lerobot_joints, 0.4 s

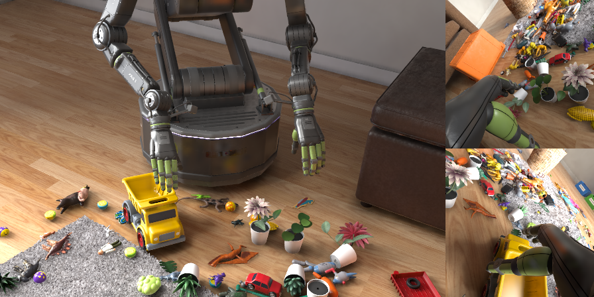R joints -6 24 -29 87 -7 -39 43, 371 -208 194, 0 0 -100, 100 0 0, 87, tips 54 14 123, 22 116 120, 4 118 124, -13 112 120, -29 105 102. L joints 4 13 -21 86 -2 -51 26, 457 174 253, 0 0 -100, -100 0 0, 96, tips 15 12 123, 21 -106 124, 4 -106 125, -13 -107 122, -28 -104 102. Torso joints 42. Camera 1688 -388 1119, -82 21 -53, 23 97 3
{"right_j1.pos": -6.5, "right_j2.pos": 24.0, "right_j3.pos": -29.4, "right_j4.pos": 87.3, "right_j5.pos": -7.2, "right_j6.pos": -39.2, "right_j7.pos": 42.5, "right_grip.pos": 91, "right_thumb_x.pos": 54.3, "right_thumb_y.pos": 14.5, "right_thumb_z.pos": 123.1, "right_index_x.pos": 22.2, "right_index_y.pos": 116.0, "right_index_z.pos": 119.7, "right_middle_x.pos": 3.8, "right_middle_y.pos": 117.7, "right_middle_z.pos": 124.0, "right_ring_x.pos": -12.8, "right_ring_y.pos": 112.3, "right_ring_z.pos": 120.0, "right_little_x.pos": -28.8, "right_little_y.pos": 105.0, "right_little_z.pos": 101.9, "left_j1.pos": 3.7, "left_j2.pos": 13.0, "left_j3.pos": -21.4, "left_j4.pos": 86.1, "left_j5.pos": -1.9, "left_j6.pos": -50.8, "left_j7.pos": 26.0, "left_grip.pos": 100, "left_thumb_x.pos": 15.0, "left_thumb_y.pos": 12.0, "left_thumb_z.pos": 123.1, "left_index_x.pos": 21.1, "left_index_y.pos": -105.6, "left_index_z.pos": 124.2, "left_middle_x.pos": 4.0, "left_middle_y.pos": -106.2, "left_middle_z.pos": 125.3, "left_ring_x.pos": -12.6, "left_ring_y.pos": -106.9, "left_ring_z.pos": 121.5, "left_little_x.pos": -28.1, "left_little_y.pos": -104.4, "left_little_z.pos": 102.2, "t1.pos": 42.0}

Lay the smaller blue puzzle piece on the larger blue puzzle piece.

{"right_j1.pos": -6.4, "right_j2.pos": 23.9, "right_j3.pos": -29.5, "right_j4.pos": 87.3, "right_j5.pos": -7.3, "right_j6.pos": -39.3, "right_j7.pos": 42.5, "right_grip.pos": 32, "right_thumb_x.pos": 59.8, "right_thumb_y.pos": 101.0, "right_thumb_z.pos": 75.7, "right_index_x.pos": 26.4, "right_index_y.pos": 140.3, "right_index_z.pos": 101.1, "right_middle_x.pos": 4.1, "right_middle_y.pos": 153.0, "right_middle_z.pos": 102.3, "right_ring_x.pos": -17.8, "right_ring_y.pos": 142.5, "right_ring_z.pos": 100.4, "right_little_x.pos": -38.7, "right_little_y.pos": 118.8, "right_little_z.pos": 90.1, "left_j1.pos": 3.7, "left_j2.pos": 13.1, "left_j3.pos": -21.3, "left_j4.pos": 86.2, "left_j5.pos": -1.8, "left_j6.pos": -50.7, "left_j7.pos": 26.0, "left_grip.pos": 100, "left_thumb_x.pos": 15.0, "left_thumb_y.pos": 12.0, "left_thumb_z.pos": 123.1, "left_index_x.pos": 21.1, "left_index_y.pos": -105.6, "left_index_z.pos": 124.2, "left_middle_x.pos": 4.0, "left_middle_y.pos": -106.2, "left_middle_z.pos": 125.3, "left_ring_x.pos": -12.6, "left_ring_y.pos": -106.9, "left_ring_z.pos": 121.5, "left_little_x.pos": -28.1, "left_little_y.pos": -104.4, "left_little_z.pos": 102.2, "t1.pos": 42.0}
